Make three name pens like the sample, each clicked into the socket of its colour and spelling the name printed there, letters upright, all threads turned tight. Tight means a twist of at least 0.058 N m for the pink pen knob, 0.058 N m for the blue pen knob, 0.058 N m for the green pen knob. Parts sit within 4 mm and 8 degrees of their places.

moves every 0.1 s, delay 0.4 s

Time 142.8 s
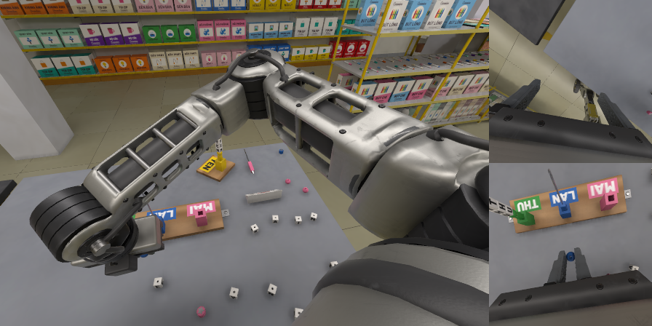C541 R450599301490594533596500528017e506530331 L375579234500600500577500564110e390530164

R494492523
R497501512
hold
R500501501
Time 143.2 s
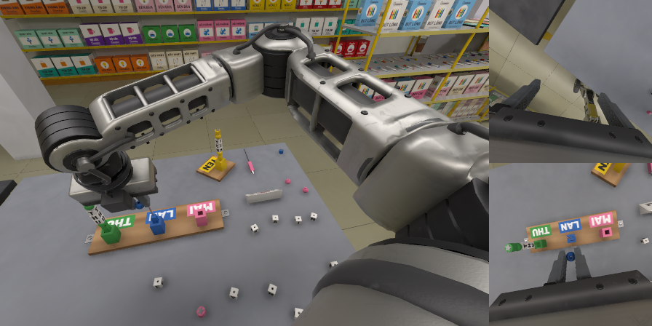C541 R446585319490594533596500528017e514523334 L375579234500600500577500564110e389530164

hold
hold
R500505500e498499499
R500511499
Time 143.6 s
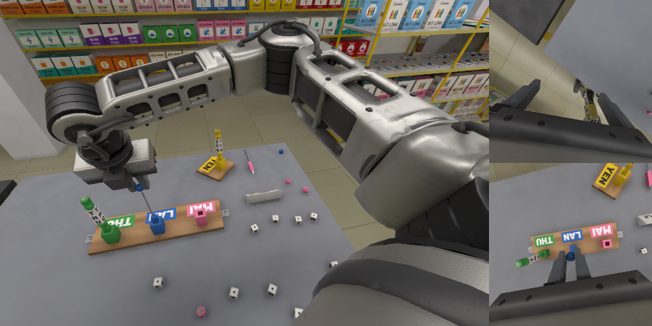C541 R444583325490594533596500528017e515523335 L375579234500600500577500564110e390530164

R500520499
R500529500
R500536500
R500537500
R500532500
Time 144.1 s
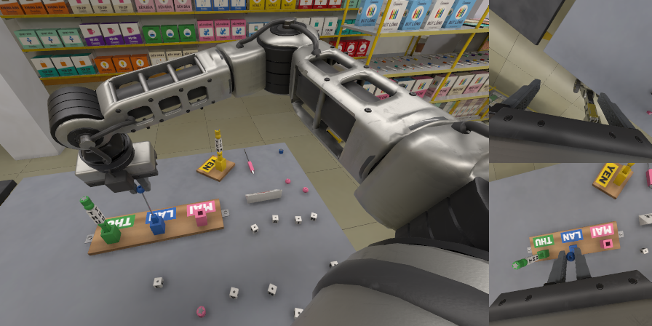C541 R444586325490594533596500528017e515523335 L375579234500600500577500564110e389530164

R500525500
R500514500
hold
hold
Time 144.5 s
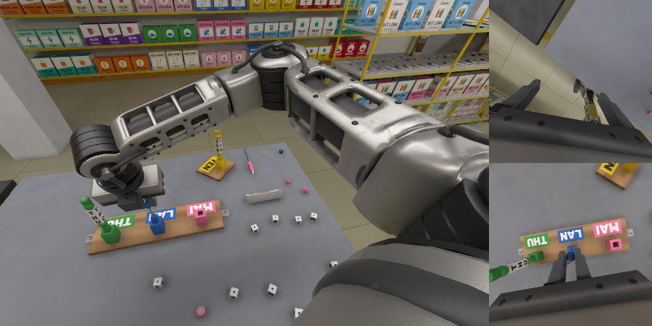C541 R444598325490594533596500528017e513530335 L375578234500600500577500564110e390530164

R500500500500500500514
hold
hold
hold
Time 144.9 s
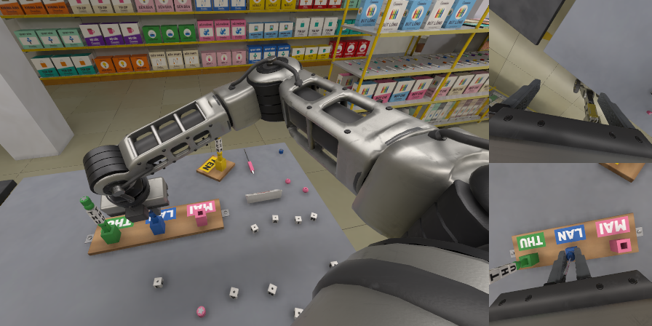C541 R444606325490594533596500528017e513534335 L375578235500600500577500564110e389530164

R500498499
R503490496499498500500
R508483491497496499500
R520487480493492497500e517488506
R530495468490487496500
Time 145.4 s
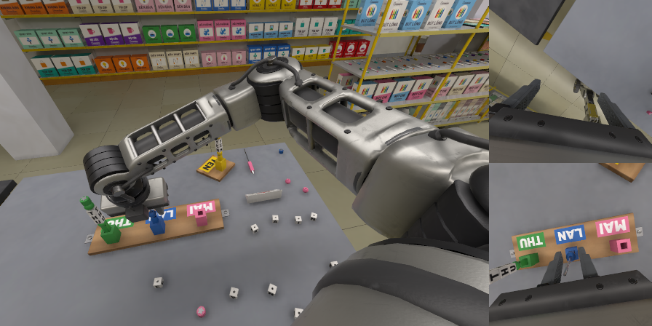C541 R444606325490594533596500528031e513534335 L375579234500600500577500564110e390530164

R536499463489485495500
R538501461489485495500
R538501461490485494500
R538502462490485493500
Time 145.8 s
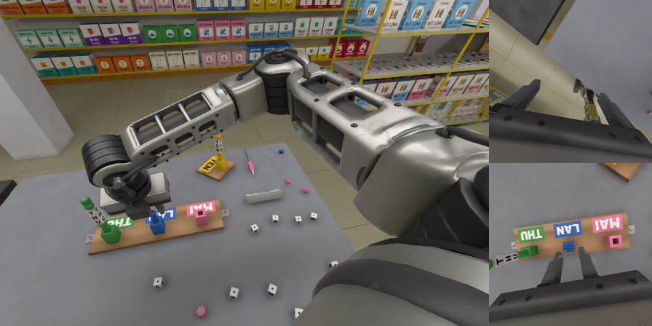C541 R448602321490596527594500534031e517531336 L375579234500600500577500564110e390530164

R539503466490485493500
R541505470490485492500e517502503
R543509477491486491500
R544512483492486491500
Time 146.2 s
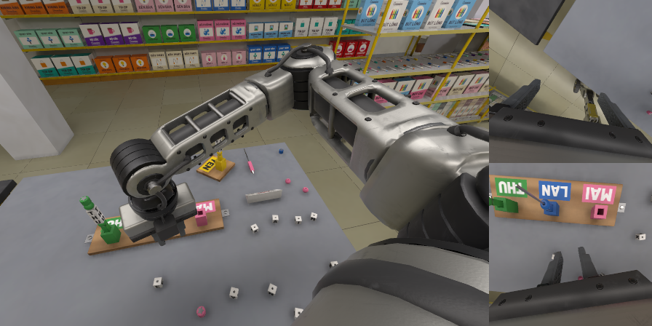C541 R462601307492599513585500552031e526531339 L375578234500600500577500564110e389530164

R546516489492485491500
R548519494492485490500
R548521497493485490500
R547522499494486490500
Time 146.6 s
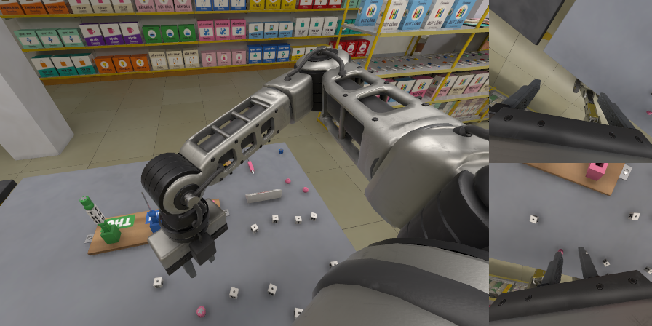C541 R482603292504600497570500572031e533532340 L375578234500600500577500564110e389530164

R542525500495487491500e517509498
R534526500496490493500
R519524501498494496500
R506520501
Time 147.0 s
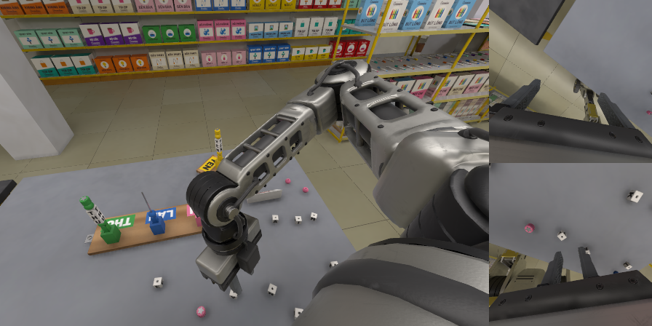C541 R502611289519597488552500585031e544537341 L375578234500600500577500564110e389530164

R500511500
hold
R499500500
hold
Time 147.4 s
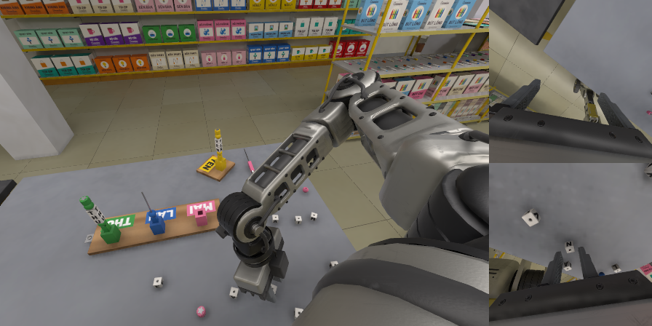C541 R517622289531594486539501592031e550542340 L375578234500600500577500564110e389530164

hold
hold
R500500500500500500470
hold
hold
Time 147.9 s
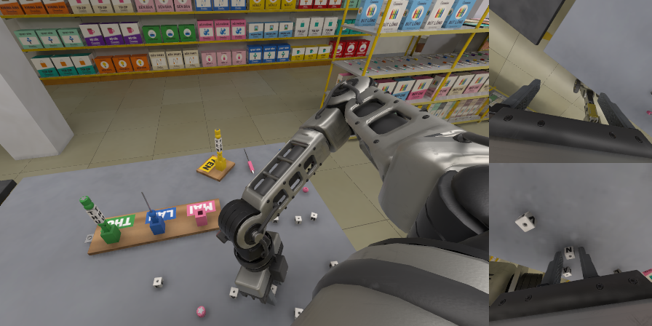C541 R517625289531594487539500592031e549543340 L375578234500600500577500564110e390530164

hold
R496494502
R490483505500498500500
R480474510500495500500
R470471516500491499500
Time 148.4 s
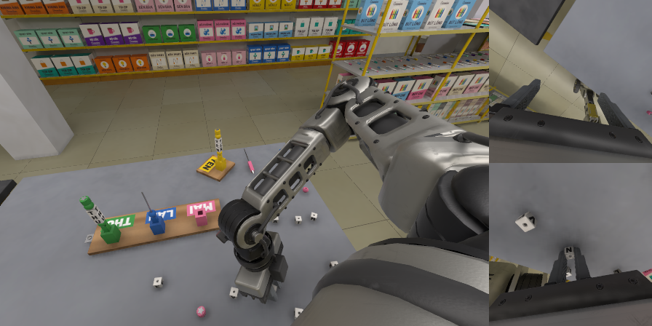C541 R517625289531594487539500592015e549543340 L375578234500600500577500564110e390530164

R462472520500489499500
R458474522500489500500
R457475522500489500500e469482498
R457476522500489500500
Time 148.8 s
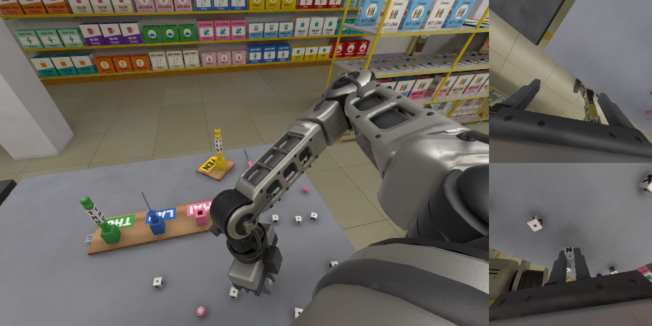C541 R512618292531594488536500593015e547540340 L375578234500600500577500564110e389530164

R456476522500488501500
R457476522500488501500
R457476523501489500500
R457476523501489500500
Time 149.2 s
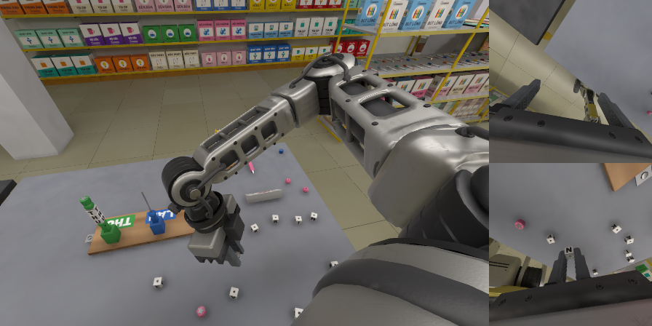C541 R495607300534594493520500598015e534533340 L375578235500600500577500564110e389530164

R457476522500489500500
R457476522500488500500
R457477522501488501500
R458478522501489501500
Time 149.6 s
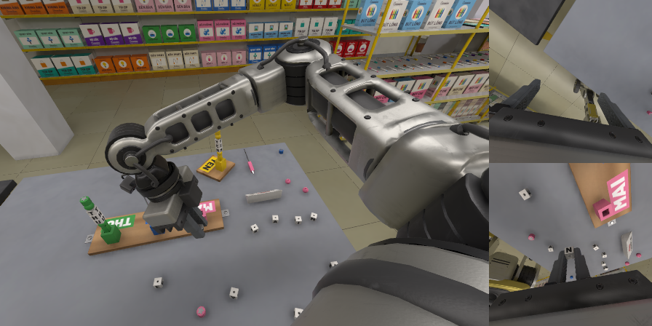C541 R476596310534594499503500600015e521528337 L375579234500600500577500564110e389530164

R466485518501491500500
R477497512500494500500
R488505507500497501500
hold
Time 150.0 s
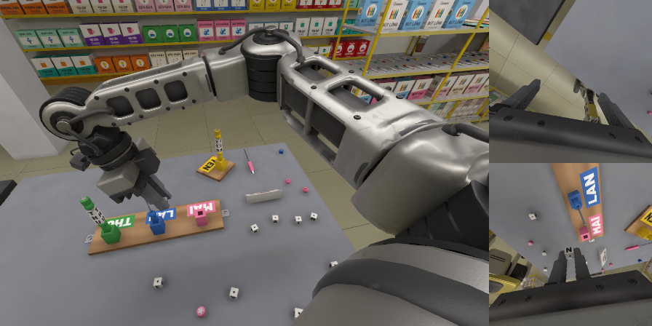C541 R457586319534594505486500599015e508524332 L375579234500600500577500564110e390530164

hold
hold
hold
R500504500
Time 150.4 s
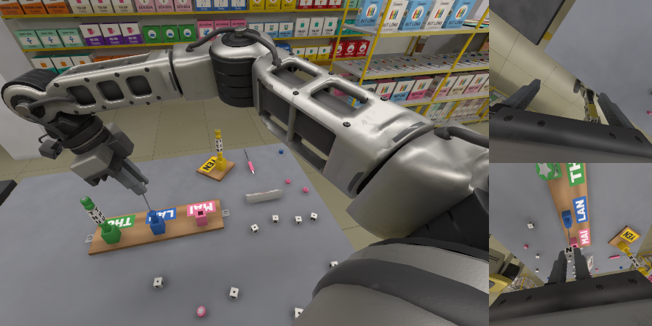C541 R447583324534594507477501597015e499524326 L375579235500600500577500564110e390530164

R500509500
R500517500
R500524500
R500530500
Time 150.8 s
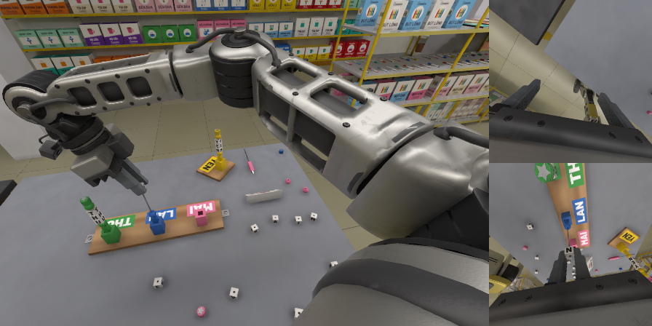C541 R446584324533594508476500597015e499524326 L375579234500600500577500564110e390530164

R500532500
R500527500
R500520500
R500511500
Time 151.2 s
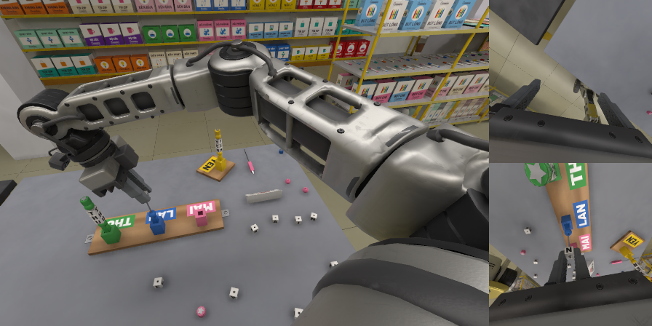C541 R446592324533594508476500597015e499527326 L375579234500600500577500564110e390530164

R500504500
hold
hold
R500500500500500499515
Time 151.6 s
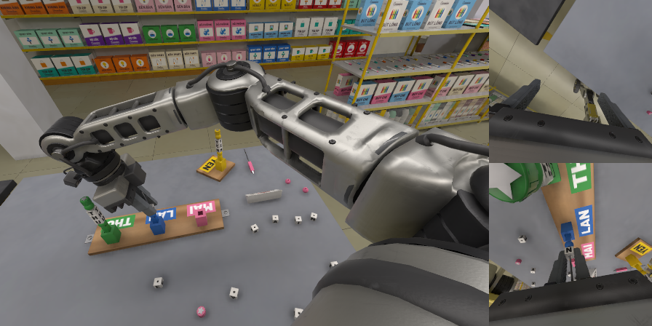C541 R446602324533594508476500597015e498533326 L375579234500600500577500564110e390530164

hold
hold
hold
R506498501500500501500
R518494503
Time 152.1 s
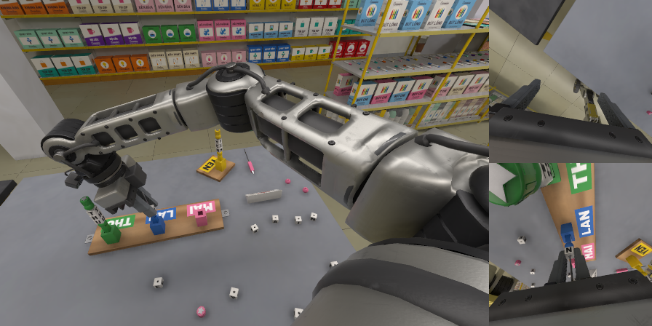C541 R446603324533594508476500597027e498534326 L375579234500600500577500564110e389530164

R532494506500502503500
R543500506499503505500e546491524
R549507506498504505500
R550511505498505506500
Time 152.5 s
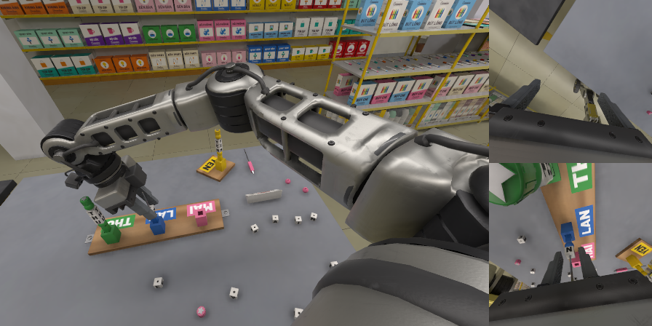C541 R446603324533594508476500597030e499534326 L375579234500600500577500564110e390530164

R549513505499505507500
R549514504499505506500
R548514504499505506500
R548514504499505507500
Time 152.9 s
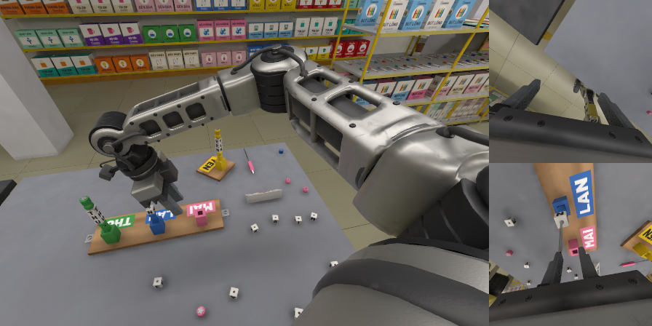C541 R464602327528596506480500598030e517530336 L375578234500600500577500564110e389530164

R548513505499505507500
R549513505499505506500
R548514505500506506500
R548514505500506507500
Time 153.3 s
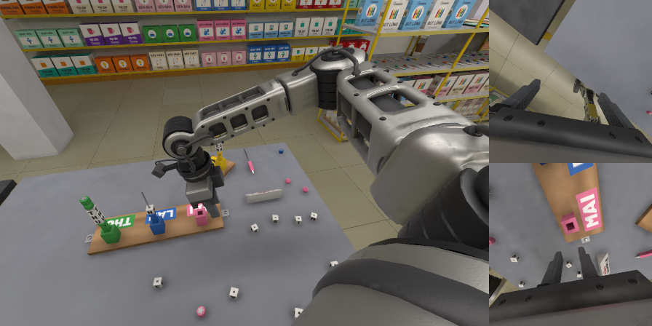C541 R485608329518598503488500599030e542532341 L375578234500600500577500564110e390530164

R543516505500504506500
R535521504500503505500
R523522503500503503500
R511520502
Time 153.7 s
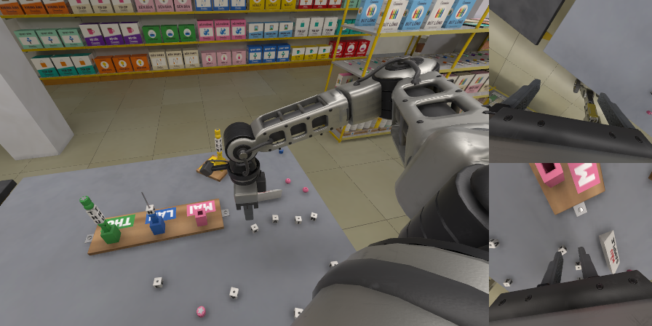C541 R505614332508600501496500600030e569535336 L375578234500600500577500564110e390530164

R502514500
hold
R500501500
hold
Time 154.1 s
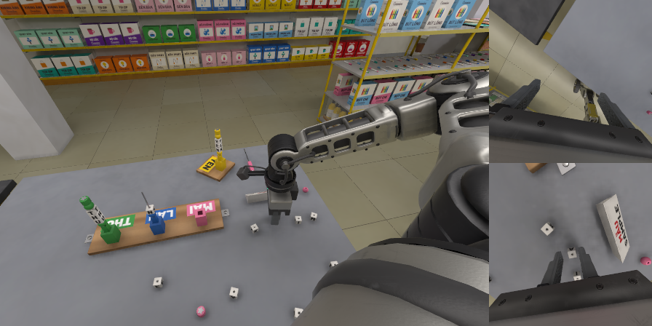C541 R519621334500600500500500600030e585537327 L375578234500600500577500564110e389530164

R500500501
R500500501500500500470
hold
hold
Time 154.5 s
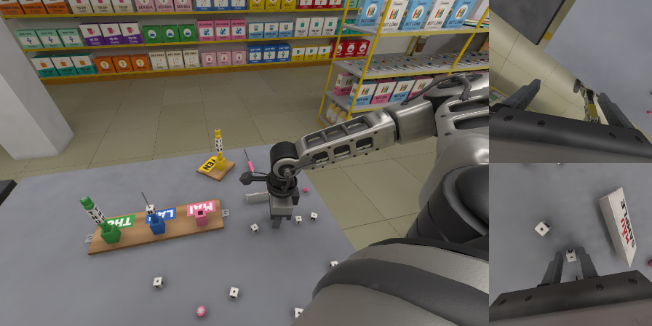C541 R521626334500600500501500600030e585538327 L375578234500600500577500564110e389530164

hold
R496494499e496496503
R489483498500499500500
R478474498500497500500
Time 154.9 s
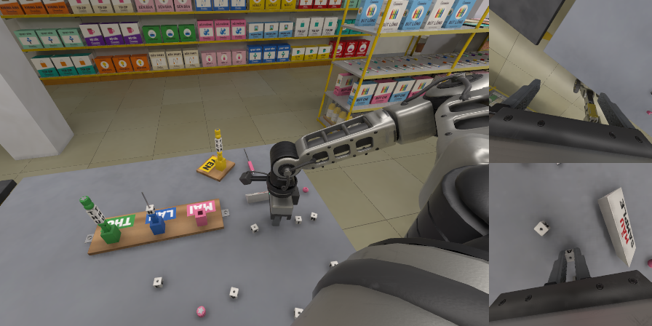C541 R521626334500600500501500600015e585538327 L375578234500600500577500564110e389530164

R466471496499496500500
R457472495500496500500
R453474495500496500500
R453475495500496500500
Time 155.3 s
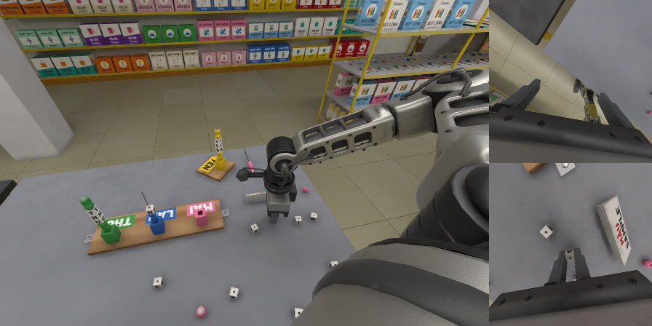C541 R518621333500600500500500600015e584536328 L375578235500600500577500564110e389530164

R452475495500495500500
R452476494500495500500e453487512
R452476494500496500500
R453476495500496501500
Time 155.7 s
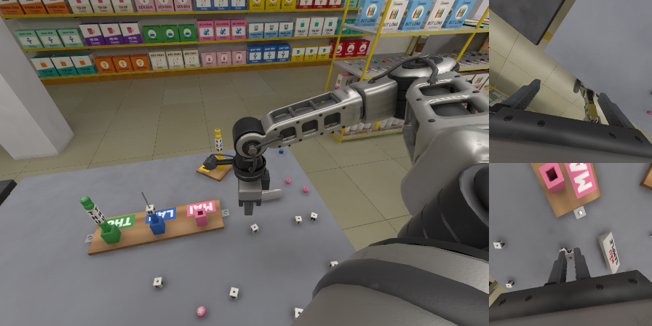C541 R502610331500600500495500600015e571534335 L375578234500600500577500564110e390530164

R453476495500495501500
R453476495500495500500
R453476494500495500500
R453476495500496500500
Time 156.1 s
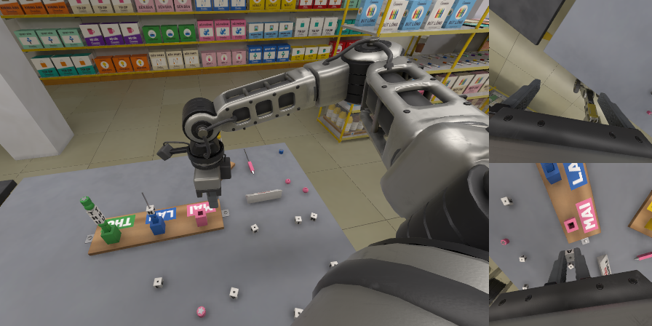C541 R482600329501600500488500599015e551529340 L375579235500600500577500564110e390530164

R454477495500496501500
R462485496500496501500
R475497497
R488504499500499500500
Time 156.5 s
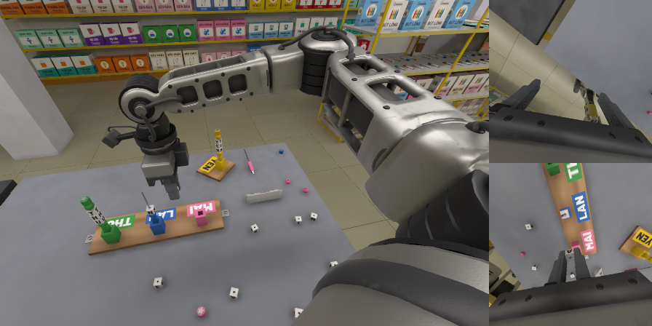C541 R459588326501600500480500598015e531525339 L375579234500600500577500564110e390530164

R496504500
hold
hold
hold
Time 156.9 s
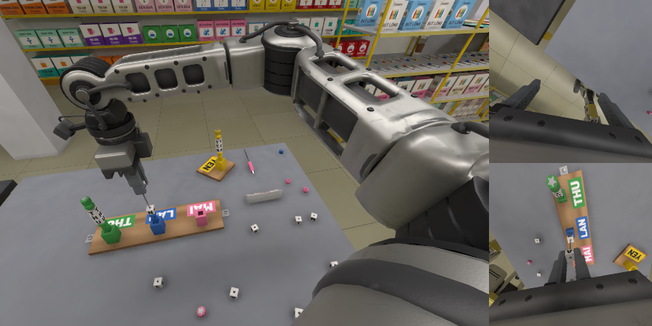C541 R445583324500600500476500597015e517523335 L375579235500600500577500564110e390530164

R500504500
R500508500
R500513500
R500516500
R500523500e499506500
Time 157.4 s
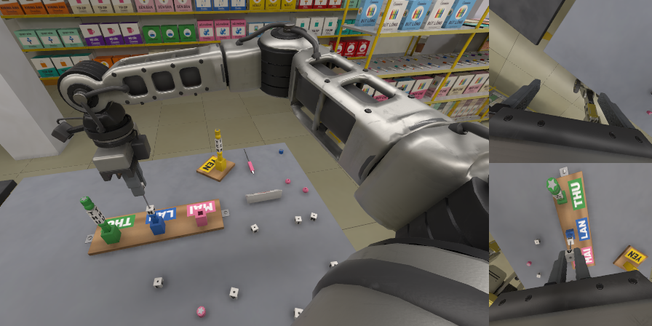C541 R444584324500600500476500597015e515524335 L375579234500600500577500564110e390530164

R500526500e498509500
R500523500
R500517500
R500509500
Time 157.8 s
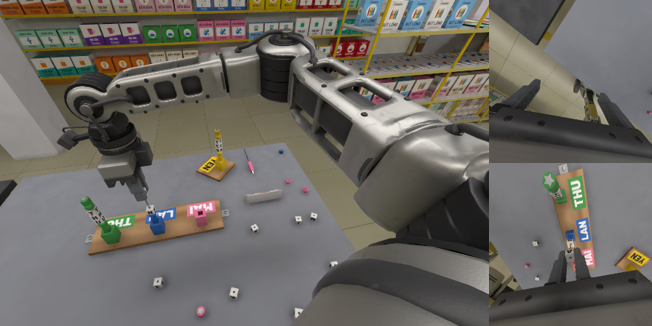C541 R444589324500600500476500597015e515526335 L375579234500600500577500564110e389530164

hold
hold
R500500500500500500515
hold
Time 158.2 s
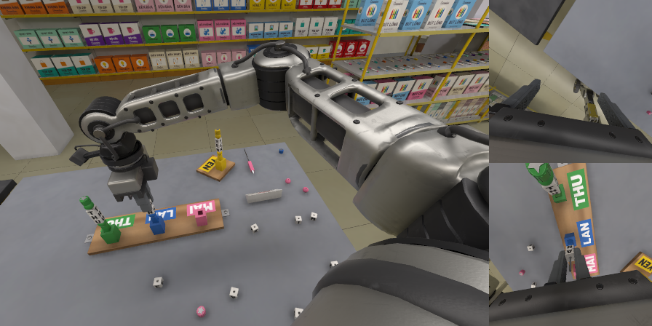C541 R444598324500600500476500597015e514530335 L375578234500600500577500564110e390530164

hold
hold
R502499501
R514494503500500501500
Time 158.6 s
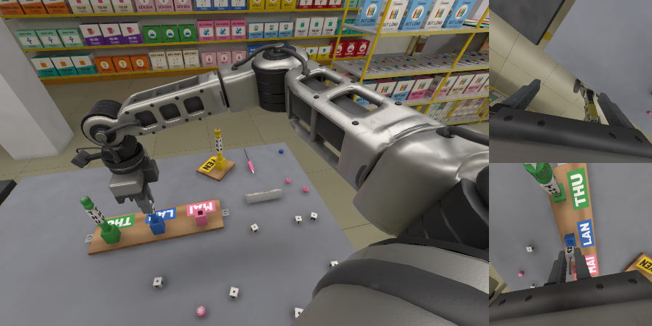C541 R444599324500600500476500597030e514530335 L375578234500600500577500564110e389530164

R528490506500500502500
R541490509499501504500
R549493511499501505500
R553497511498501506500
R554499510498501506500
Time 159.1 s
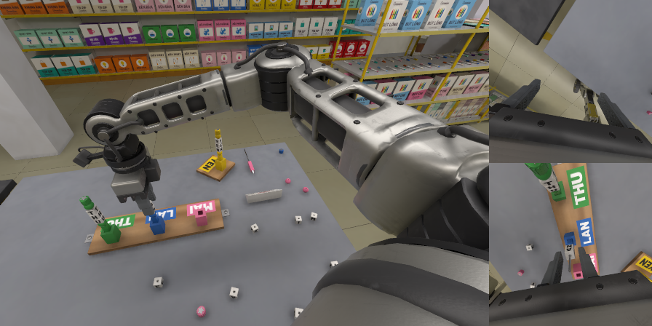C541 R447598324500600500476500597030e517529336 L375578234500600500577500564110e390530164

R554500506498501506500
R554500503499501507500
R555500499499501507500
R555500495498501506500
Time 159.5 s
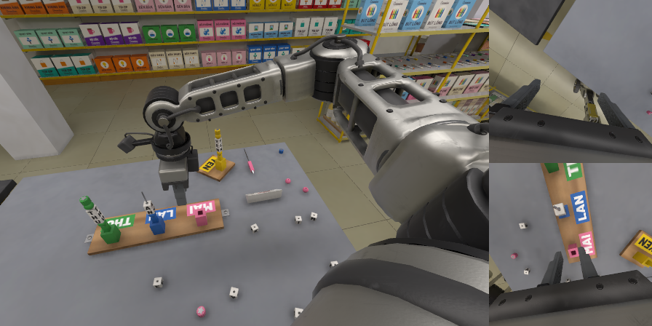C541 R463595328494600499477499597030e541528340 L375578234500600500577500564110e390530164

R554500491498501506500
R553500488498501507500
R552503485498502507500
R551507483498502506500
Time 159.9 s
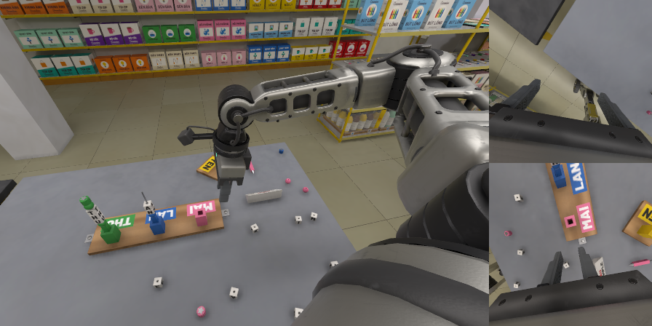C541 R490595331481598497479499598030e571531335 L375578234500600500577500564110e390530164

R549512480499501506500e544507430
R546517477499501507500e535508426
R542522474499501507500
R539527472498501507500
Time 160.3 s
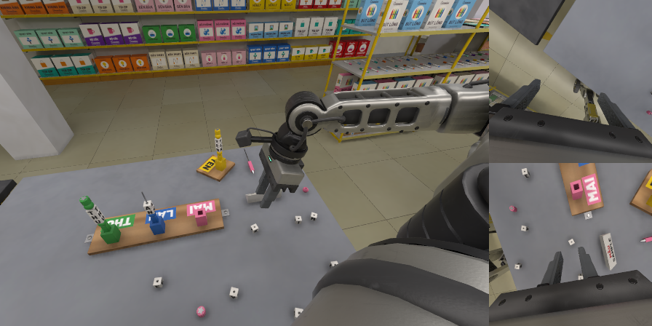C541 R510595327472596495480500598030e598534315 L375578234500600500577500564110e389530164

R537529471498501507500e509494437
R535529472499501506500e503489450
R530530476499501505500e500481474
R523531481499501504500e499478499
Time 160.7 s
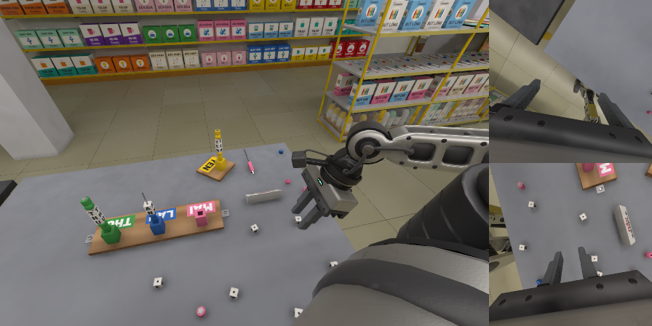C541 R530601318462592494482499598030e614537285 L375579235500600500577500564110e389531164

R514528490e500484515
R505521497e500497518
R500511500e500501512
R500504500
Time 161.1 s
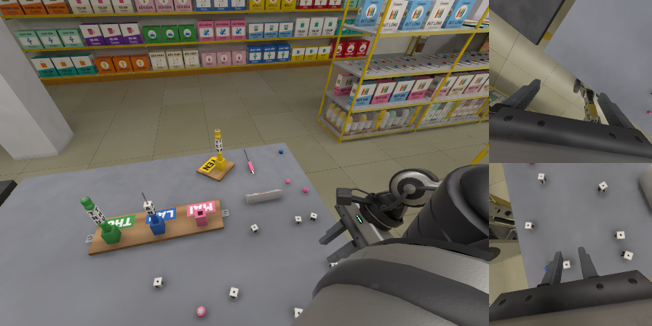C541 R545614307453588492484500599030e617532265 L375579235500600500577500564110e389531164

hold
hold
R500500500500500500470
hold
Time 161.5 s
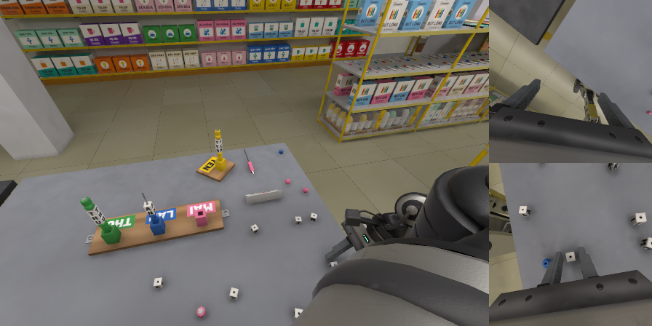C541 R550625303451587492484500599030e617529270 L375579234500600500577500564110e389530164

hold
hold
R499498501
R493489504
